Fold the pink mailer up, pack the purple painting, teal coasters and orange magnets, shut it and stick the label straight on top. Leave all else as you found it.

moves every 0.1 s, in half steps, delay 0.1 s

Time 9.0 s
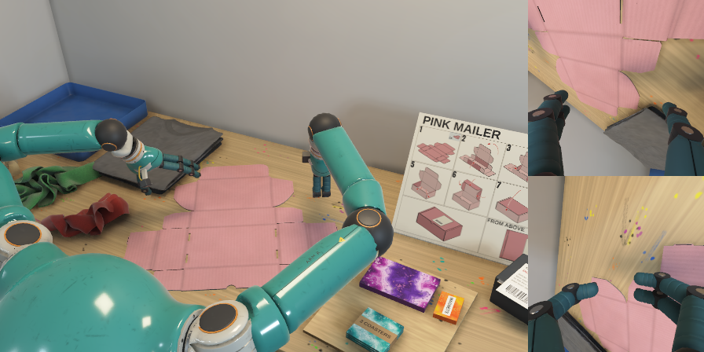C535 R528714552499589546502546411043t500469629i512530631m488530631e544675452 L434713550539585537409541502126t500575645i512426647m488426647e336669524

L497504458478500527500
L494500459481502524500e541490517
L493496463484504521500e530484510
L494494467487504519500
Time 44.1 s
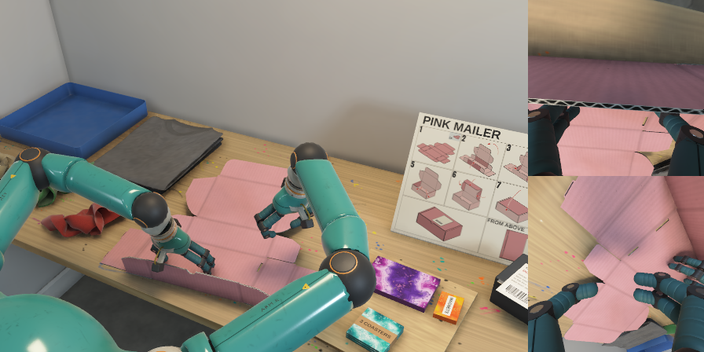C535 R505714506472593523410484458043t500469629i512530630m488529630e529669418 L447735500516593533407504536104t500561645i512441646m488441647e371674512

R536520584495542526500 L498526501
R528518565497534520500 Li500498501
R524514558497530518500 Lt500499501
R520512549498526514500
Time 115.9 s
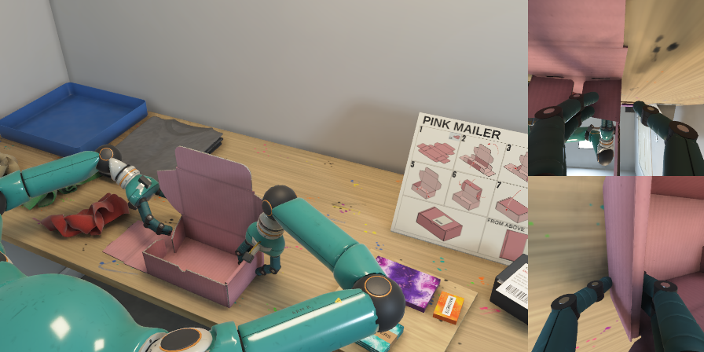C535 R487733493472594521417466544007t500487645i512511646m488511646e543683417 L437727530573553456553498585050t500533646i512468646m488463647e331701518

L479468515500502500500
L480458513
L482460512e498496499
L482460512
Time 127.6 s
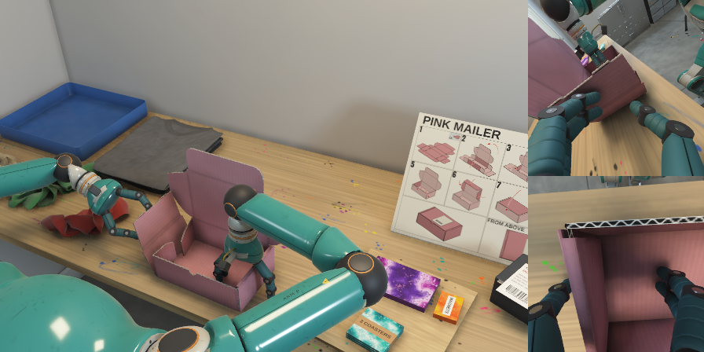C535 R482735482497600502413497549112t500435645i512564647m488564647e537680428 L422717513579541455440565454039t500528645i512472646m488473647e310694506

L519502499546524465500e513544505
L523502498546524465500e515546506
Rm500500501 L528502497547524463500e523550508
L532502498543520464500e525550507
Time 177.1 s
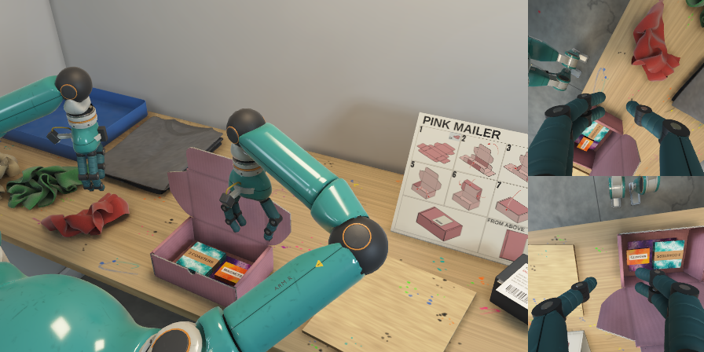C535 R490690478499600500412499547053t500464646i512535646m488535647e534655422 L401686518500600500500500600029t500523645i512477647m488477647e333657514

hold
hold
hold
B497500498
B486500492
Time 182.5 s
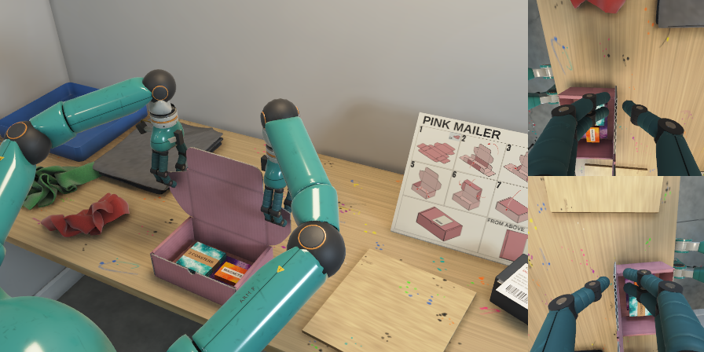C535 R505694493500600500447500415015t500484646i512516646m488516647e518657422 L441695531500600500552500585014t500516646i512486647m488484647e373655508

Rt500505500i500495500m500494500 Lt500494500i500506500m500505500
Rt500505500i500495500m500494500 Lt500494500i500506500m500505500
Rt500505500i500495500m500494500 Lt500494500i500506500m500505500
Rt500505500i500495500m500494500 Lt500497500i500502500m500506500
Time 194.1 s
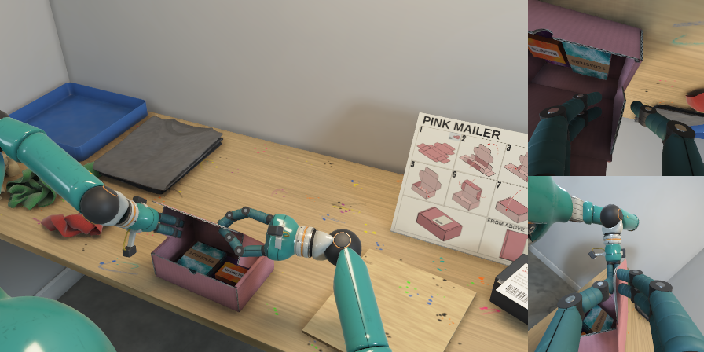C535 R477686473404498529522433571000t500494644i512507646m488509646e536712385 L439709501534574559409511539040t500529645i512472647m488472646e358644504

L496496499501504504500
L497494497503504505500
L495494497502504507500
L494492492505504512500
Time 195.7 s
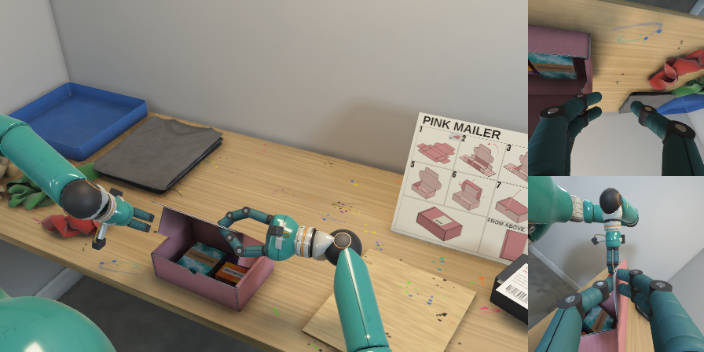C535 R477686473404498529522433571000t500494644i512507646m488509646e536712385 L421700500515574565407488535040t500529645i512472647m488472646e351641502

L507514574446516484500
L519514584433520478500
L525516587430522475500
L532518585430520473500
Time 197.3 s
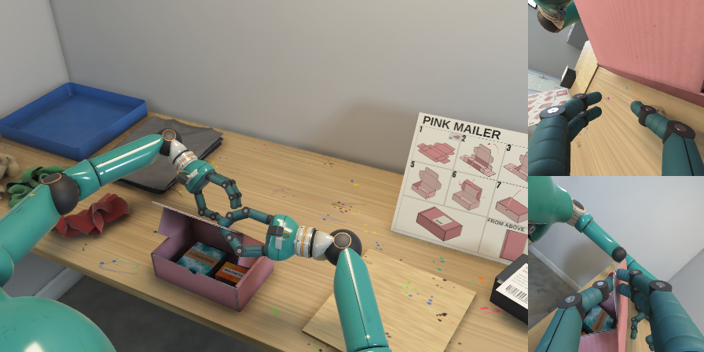C535 R477686473404498529522433571000t500494644i512507646m488509646e536712385 L474719526564550441435576494040t500529645i512472647m488472646e380693512

L576512439
L557510449
L535506460
L519506468
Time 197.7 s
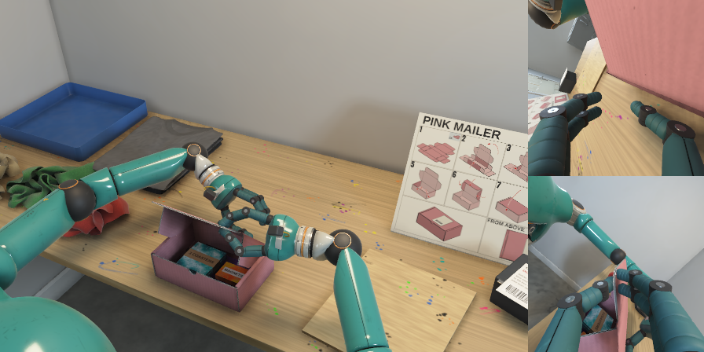C535 R477686473404498529522433571000t500494644i512507646m488509646e536712385 L490722513564550441435576493040t500529645i512472647m488472646e388695509

L509506473
L502504484
hold
hold
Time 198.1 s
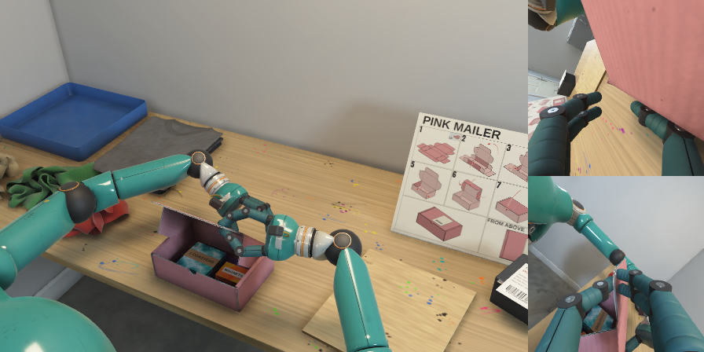C535 R477686473404498529522433571000t500494644i512507646m488509646e536712385 L492723507564550441435576493040t500529645i512472647m488472646e388696509

hold
hold
R496510493513498491500
R489520485528496480500e492526500
R484534475543496470500i500477487e484546498
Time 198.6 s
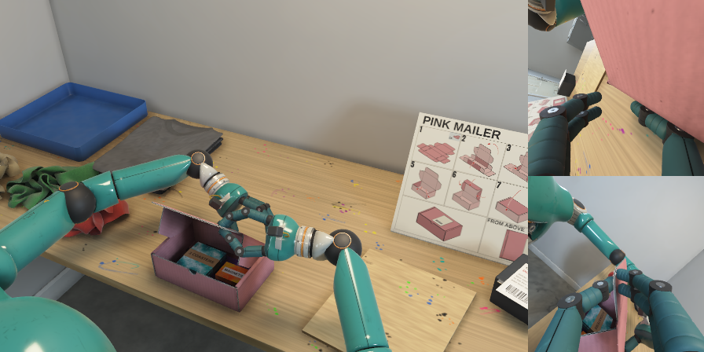C535 R476687472404500528520430568000t500494644i512507646m488509646e536712385 L492723507564550441435576493040t500529645i512472647m488472646e388696509

R481548468556496459500e487542486
R481556470567496449500e494526474
R484558475573496443500e498516468
R490554483573498441500e498510467
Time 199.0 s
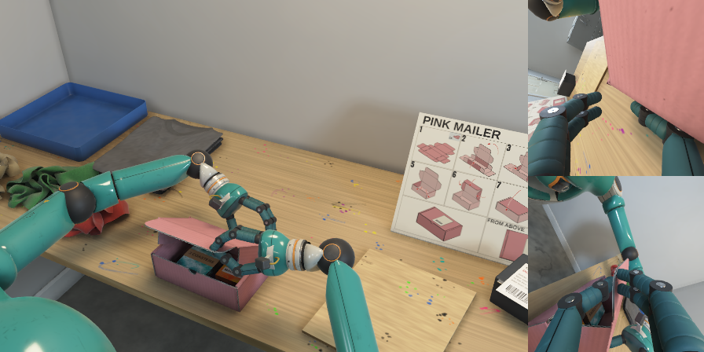C535 R472696466406515529496406535000t500493645i512508646m488507645e534720381 L492723507564550441435576493040t500529645i512472647m488472646e388696509

R494548490572498440500i500475486m500484491e499508465
R498536499567502443500e500504469
R502524509562504446500e501502473 Lt500499501
R507512514554506452500e500500477
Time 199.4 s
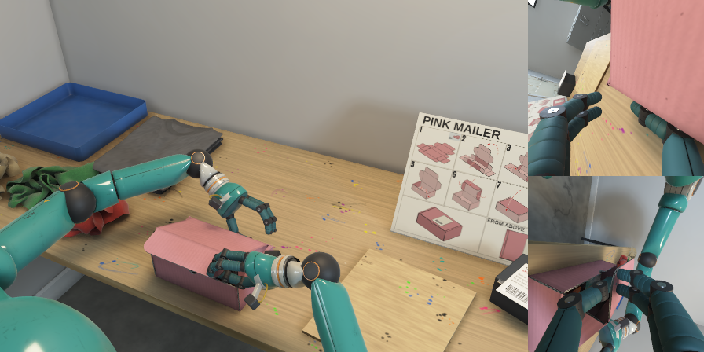C535 R471706464416535543456411486000t500492645i512508646m488506645e533723374 L492723508564550441435576494040t500529645i512472647m488472646e388696509

R508504517548506459500e499502481
R510498517540506465500e500500485
R509498515532506471500e501500490
R507500512527506476500
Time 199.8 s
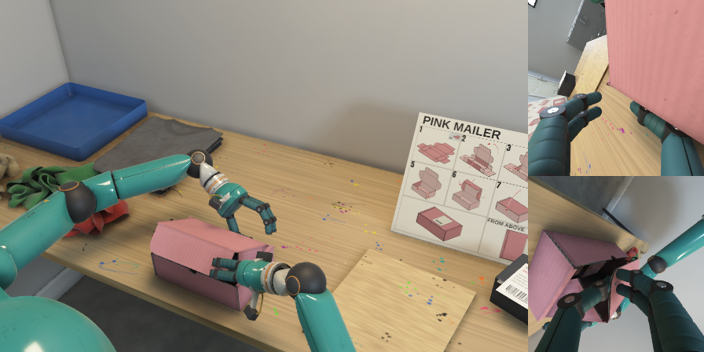C535 R473708467430539560432439460000t500492645i512508646m488507645e533723370 L492723508564550441435576494039t500528646i512472647m488472646e388696509

R504504507521504483500 Lt500501499
R501502504511504490500
R499500502503502495500t500526484i500476487m500484492
R500500500 L500500500
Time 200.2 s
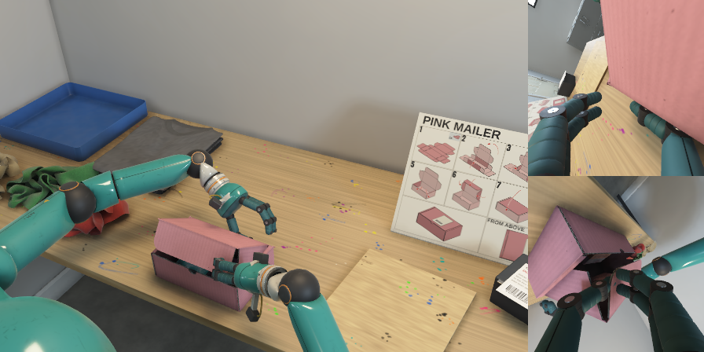C535 R474708469437537568424454454000t500491645i512508646m488507645e532725368 L492723507564550441435576494039t500528645i512472647m488472646e388696509

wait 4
R502500501501502498500
hold
hold
R501498498496502501500i500477488m500485493
R499490496475498516500t500513494i500488495m500493497
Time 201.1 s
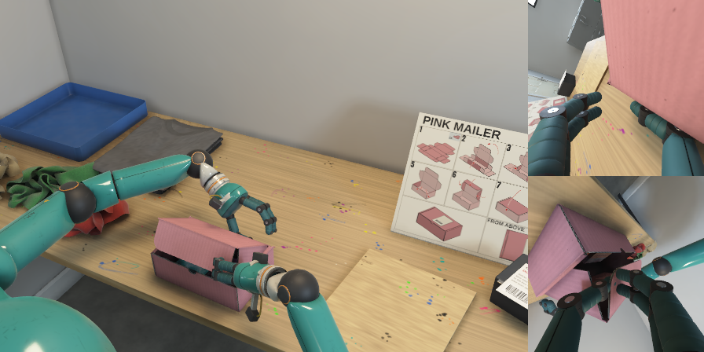C535 R474708469437537568424454454000t500492645i512508646m488507645e532725368 L492723507564550441435576494039t500529645i512472647m488472646e388696509

R499476496454496533500t500499500i500500501m500500501
R502462501439496544500t500498500i500502500m500502500
R505456505433496549500t500497500i500503500m500503500
R508452510433496551500t500497499i500504499m500504499
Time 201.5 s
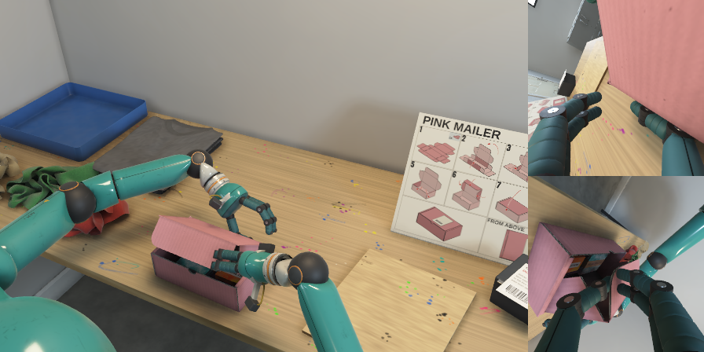C535 R473704468426541554438428470002t500490646i512509647m488509646e535720375 L492723507564550441435576494040t500529645i512472647m488472646e388696509

R509454513438498546500t500491500i500509500m500509500
R517466505459498531500t500483500i500519500m500519501
R526476496479500517500t500477500i500524500m500525501 Lt500501501
R529484491489500510500t500477500i500523500m500524501
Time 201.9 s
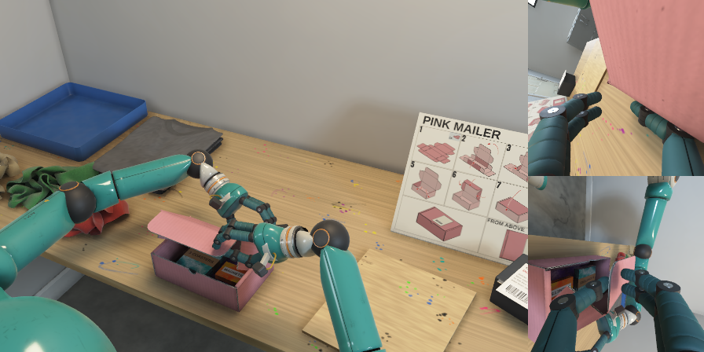C535 R476695470413534535465407504019t500481646i512518646m488518645e535714385 L492723508564550441435576493040t500529645i512472647m488472646e388696509

R529484491492500508500m500515500
R527482491490500506500
R524478488492500506500m500503500
R518462486495500505500e508476494 Lt500499499
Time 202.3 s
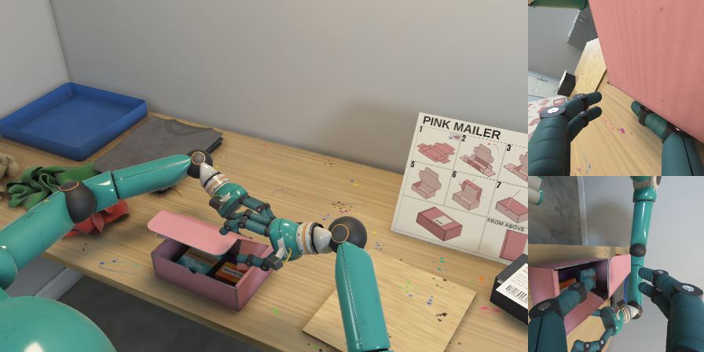C535 R483690467411531533471405513064t500459646i512540646m488540646e536712384 L492723508564550441435576493041t500530646i512472647m488472646e388696509

R510450484t500499500e509468498
R502444484504494493500e508464510
R497450489512488485500e504464526
R495464497521480475500
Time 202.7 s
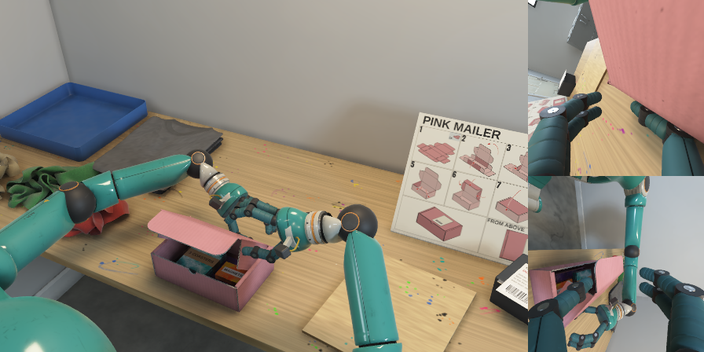C535 R484681464410532531471405513065t500458646i512540646m488541646e538706385 L492723507564550441435576493040t500529645i512472647m488472646e388696509

R497480503530474464500
R496488509535470460500
R496490509536468458500
R496490509536468456500
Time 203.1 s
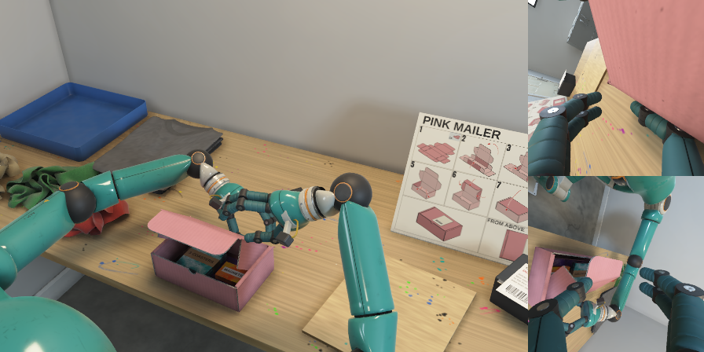C535 R484676464415547524449415486065t500458646i512540646m488541646e537699395 L492723507564550441435576493040t500529645i512472647m488472646e388696509

R496490509536468456500
R494490509536468456500e493452525
R494490507536468458500e502436501
R495490505534468457500e501436498
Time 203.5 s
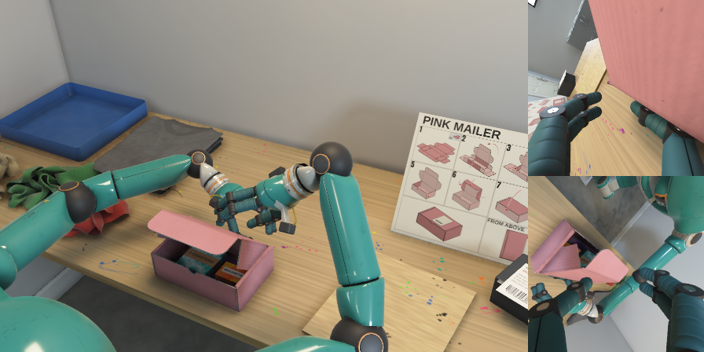C535 R482674466429567521433444452065t500458646i512540646m488541646e534691404 L492723508564550441435576493040t500529645i512472647m488472646e388696509

R494492507536468458500e498448499
R494492509536468456500e496452501
R492492508534470457500e497456497 Le500496500
R487492511528472456500e490452506
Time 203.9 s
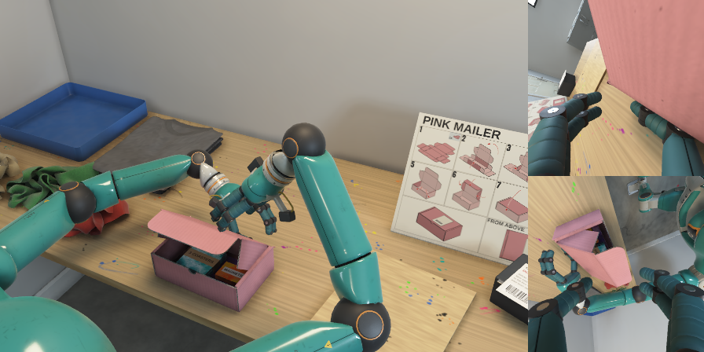C535 R481672468450583527437487423065t500458646i512540646m488541646e534676403 L492722508564550441435576494040t500529645i512472647m488472646e388695509

R478498519518478455500e482448520 Lt500500501
R462500534500488452500e461422546
R449506546482496450500e435400568
R440512555472504447500e408394583
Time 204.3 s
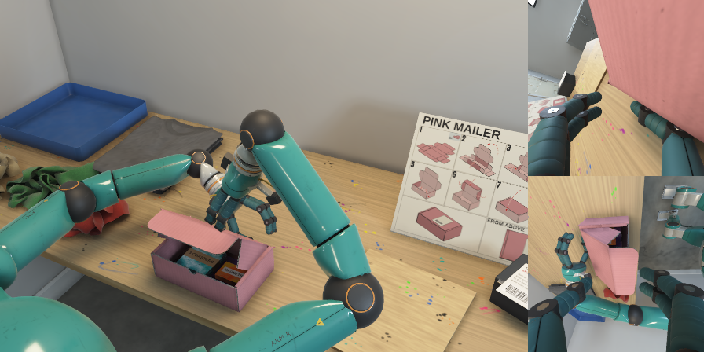C535 R477672472473592530448512415065t500458646i512540646m488541646e530666408 L492722507564550441435576494040t500529646i512472647m488472646e388695509

R441510553472508449500e392402581
R463506532481506468500e425442549 Lt500500499
R487504509495502488500
hold
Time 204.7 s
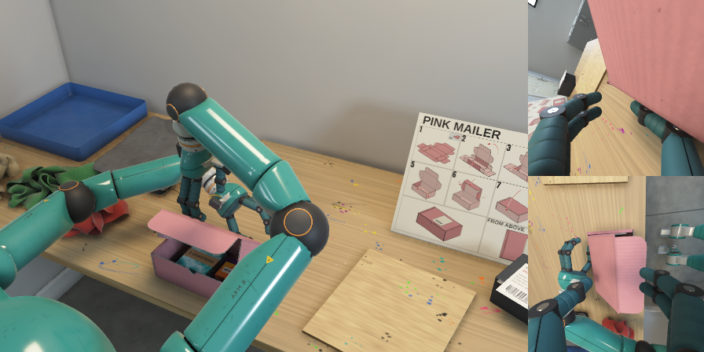C535 R467675482506599512450514414065t500458646i512540646m488541646e511647424 L492723508564549441435576493039t500529646i512472647m488472646e388696509

R502500499
R499502502
R498518499e506498493
R497536495e509496488
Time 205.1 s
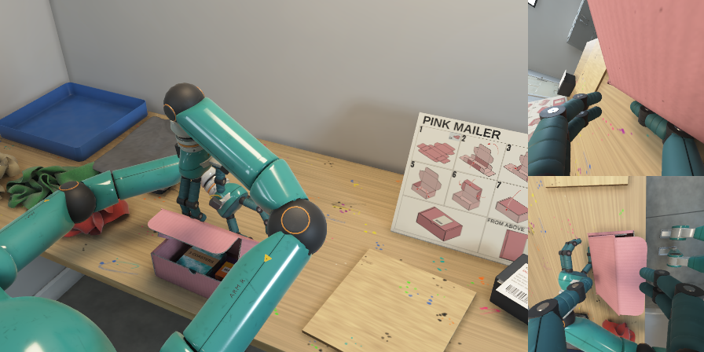C535 R467675482507599512450514415065t500458646i512540646m488541646e511647423 L492723507564550441435576494039t500529645i512472647m488472646e388695509

R496544493e513504489
R496544493
R498544493
R497542495
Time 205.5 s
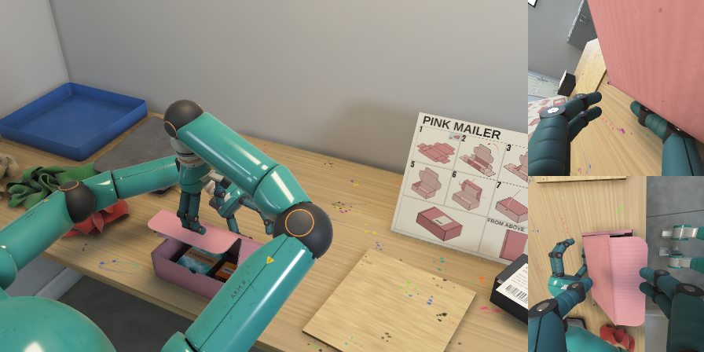C535 R466684480507599512450514415065t500458646i512540646m488541646e513648422 L492723507564550441435576493039t500529645i512472647m488472646e388695509

R497536495
R497532495
R494534492
R493538488 Lt500500501
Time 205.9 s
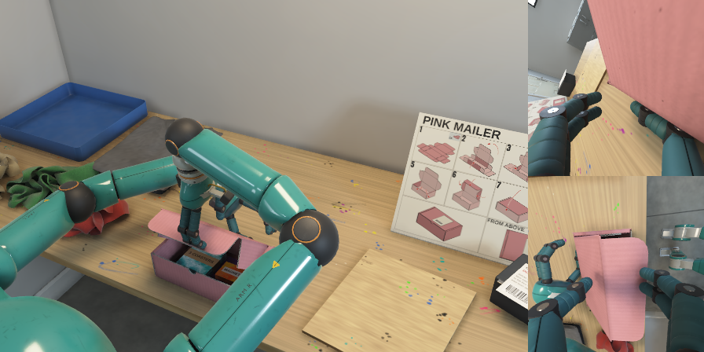C535 R466692479507599512450514415065t500458646i512540646m488541646e515652422 L492723507564550441435576493039t500529645i512472647m488472646e388695509

R493544488501500498500e509512496
R494546490502500499500e509512496
R497542495505500497500e509514498
R502538501505500497500e509514498
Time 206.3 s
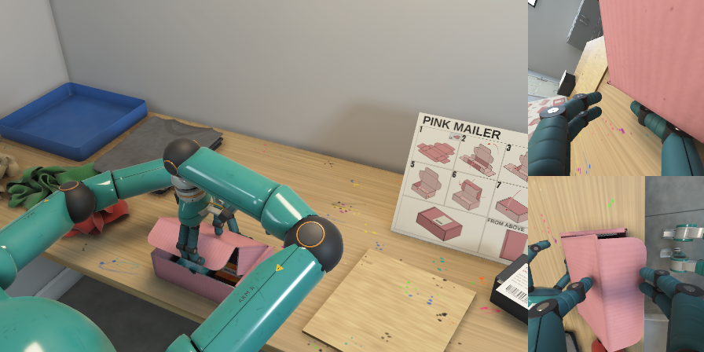C535 R464701477508599513450515415065t500458646i512540646m488541646e517655421 L492723507564550441435576493040t500529646i512472647m488472646e388696509

R503530505505500497500 Lt500500499
R504520507507500496500
R505512512507500496500m500499501
R509506515507500496500i500499501
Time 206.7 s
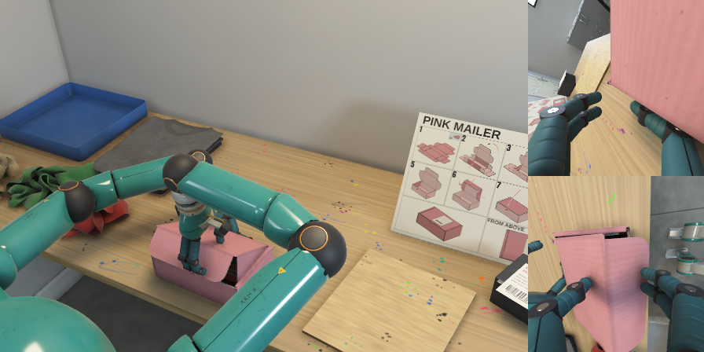C535 R465707478511598518451521416067t500458646i512542646m488543646e518657421 L492723507564550441435576493039t500529645i512472647m488472646e388695509

R511500515508500494500m500497501
R509496515510500494500t500501500m500499500 Lt500501500
Rt500506499i500494499m500495499
R503498505i500494499
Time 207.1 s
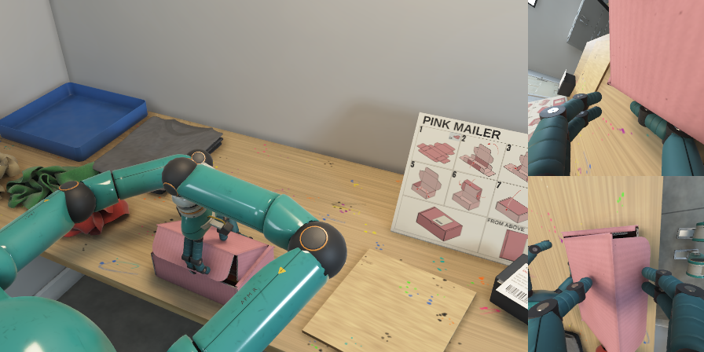C535 R467707481514596523452527417069t500458646i512544647m488545647e518657421 L492723508564550441435576494039t500529645i512472647m488472646e388695509

hold
Rt500496500i500499500m500497500
Rt500495501
R501498502t500494501
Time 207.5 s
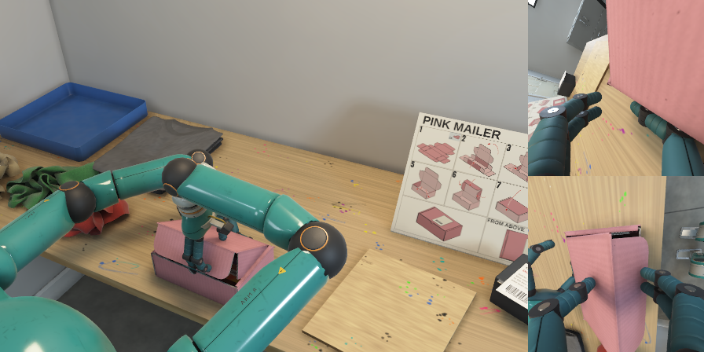C535 R467707481514596524452527417064t500461645i512542646m488543646e518657421 L492723507564550441435576494039t500529645i512472647m488472646e388695509

R502496507502498499500t500498500m500497500
R504494509i500498501m500496500
R505494514505500497500
R507496514i500497501m500495500 Lt500501501
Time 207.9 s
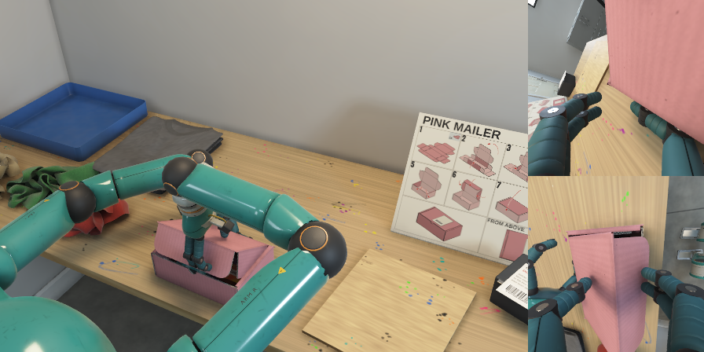C535 R467707482514596524453528417068t500457645i512543646m488543647e518657421 L492723507564550441435576494039t500529645i512472647m488472646e388695509

R507496514504500499500i500496500
R507496514m500494500
R507498512i500496500
R504502509i500496500
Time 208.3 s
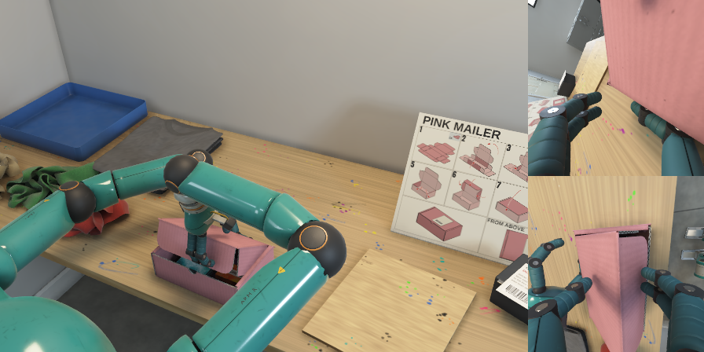C535 R469706484515595526453530417067t500458645i512542647m488542647e518657421 L492723507564550441435576494040t500529646i512472647m488472646e388695509

Ri500496500m500495500
Lt500500499
Rm500495500
hold
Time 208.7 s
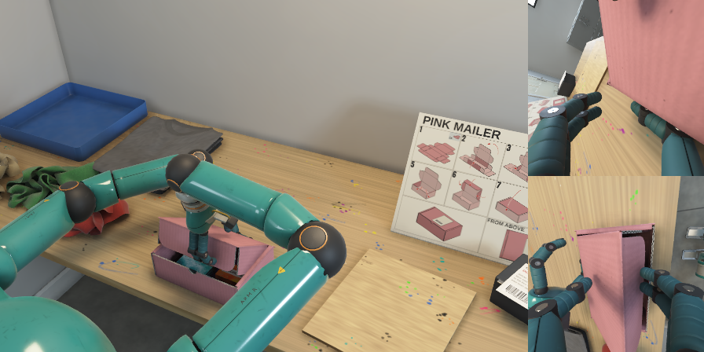C535 R469706485515595526453530417066t500458645i512541647m488541647e518657422 L492723507564550441435576494040t500529645i512472647m488472646e388695509

R499508502498500501500
R499528498493500504500
R497540497485500509500
R499530502478500513500m500498500
R501514504476500514500i500499500
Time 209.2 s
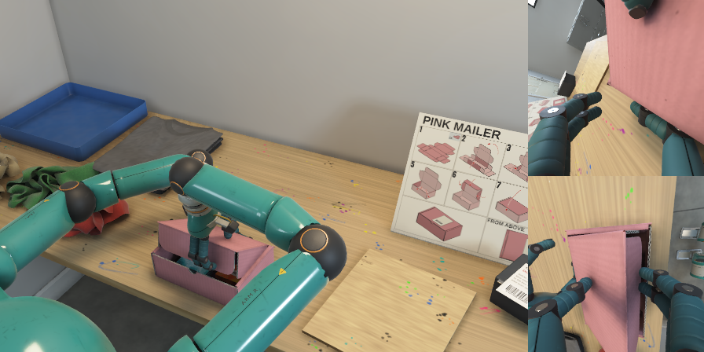C535 R468711484511598519452522415066t500457645i512540647m488539647e518661424 L492723507564550441435576494040t500529645i512472647m488472646e388695509

R501512504478500513500t500501501m500498499
R501512502480500511500t500501501
R499512498483500510500i500498499
R496514493483500508500t500500501e497504505 L498500506t500500501
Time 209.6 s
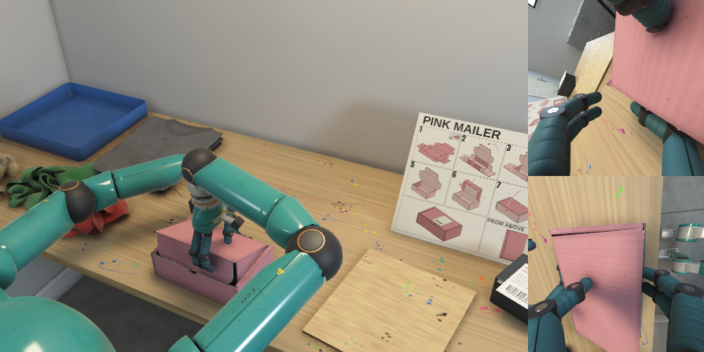C535 R468712484503600505450506413066t500459645i512542647m488542646e517663426 L492723507564550441435576494040t500529645i512472647m488472646e388695509

R494516490483500508500t500500501i500497499 L495494519
R493514488485500509500t500501501 L488488532500498500500
R491516485485500509500i500499500 L475484539
R491516485485500509500t500504501i500501501m500501501 L462480542500498500500
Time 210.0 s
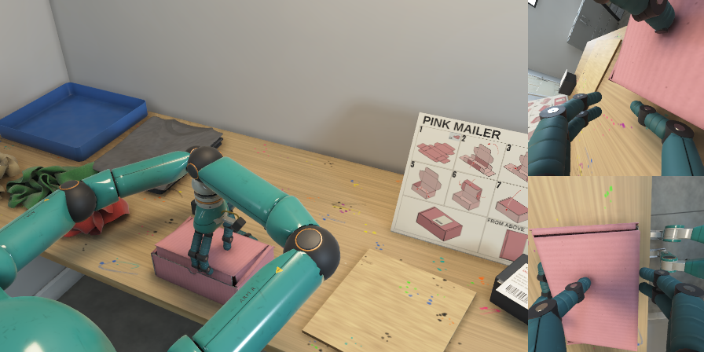C535 R467714482498600497450497413067t500455646i512539646m488539646e517664427 L491721511564550441435576494040t500529646i512472647m488472646e388695509

R491514485488500507500m500502501 L445476544t500500499
R492510490490500506500t500504500 L432474546
R496508493490500506500m500501500 L426472547
R497510495t500504500 L426472547e451480512
